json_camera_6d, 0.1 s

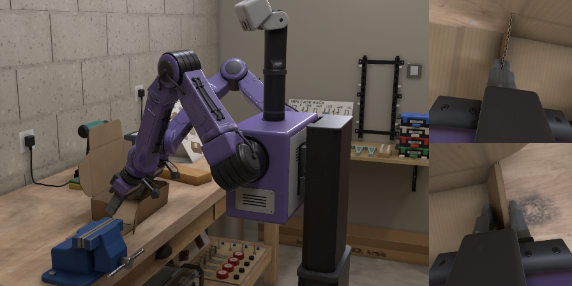R -255 165 1889, -46 81 37, 33 -23 92, 29. L -317 206 1677, -52 78 36, 33 -20 92, 2. Base. Camera 1487, 0 -98 -22
{"right": {"position": [-0.255, 0.165, 1.889], "rotation": [-0.822, -0.546, 0.160, 0.329, -0.226, 0.917], "gripper": 0.029}, "left": {"position": [-0.317, 0.206, 1.677], "rotation": [-0.788, -0.598, 0.150, 0.330, -0.205, 0.921], "gripper": 0.002}, "base": [0.000, 0.000, 0.000]}

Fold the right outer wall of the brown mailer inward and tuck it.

{"right": {"position": [-0.256, 0.173, 1.893], "rotation": [-0.829, -0.536, 0.160, 0.345, -0.265, 0.901], "gripper": 0.019}, "left": {"position": [-0.321, 0.209, 1.678], "rotation": [-0.791, -0.594, 0.148, 0.325, -0.203, 0.924], "gripper": 0.000}, "base": [0.000, 0.000, 0.000]}
